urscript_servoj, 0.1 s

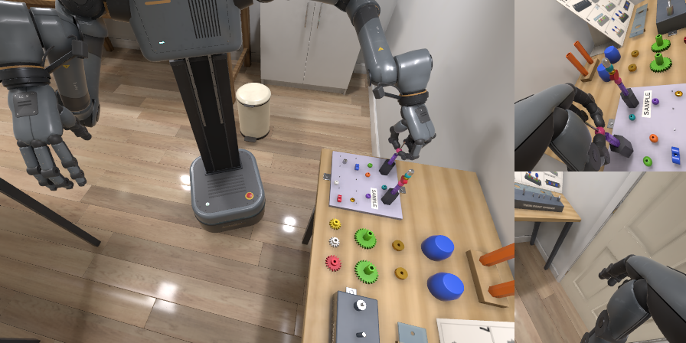R joints 15 28 -3 144 25 -115 29, 459 -244 278, 0 0 -100, 100 0 0, 96, tips 17 -13 122, 29 106 124, 6 107 125, -18 107 121. L joints -25 74 7 112 53 -48 37, 476 513 109, -1 -5 -100, -96 -26 2, 1, tips 17 -33 107, 25 -57 109, 6 -45 64, -14 -43 56. Torso joints 682. Base. Camera 826 41 639, -57 11 -81, 21 98 -2
servoj([0.2540, 0.4936, -0.0510, 2.5101, 0.4367, -2.0110, 0.5146]) # right
rq_move(0) # right
set_thumb([0.017, -0.013, 0.122]) # right
set_index([0.029, 0.106, 0.124]) # right
set_middle([0.006, 0.107, 0.125]) # right
set_ring([-0.018, 0.107, 0.121]) # right
servoj([-0.4294, 1.2921, 0.1302, 1.9630, 0.9189, -0.8404, 0.6508]) # left
rq_move(251) # left
set_thumb([0.017, -0.033, 0.107]) # left
set_index([0.025, -0.057, 0.109]) # left
set_middle([0.006, -0.045, 0.064]) # left
set_ring([-0.014, -0.043, 0.056]) # left
set_torso([0.682])
set_base([0.000, 0.000, 0.0000])

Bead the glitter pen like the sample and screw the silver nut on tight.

servoj([-0.4220, 1.2853, 0.1147, 1.9555, 0.9089, -0.8331, 0.6516]) # left
rq_move(255) # left
set_thumb([0.017, -0.038, 0.106]) # left
set_index([0.024, -0.053, 0.107]) # left
set_ring([-0.013, -0.043, 0.056]) # left
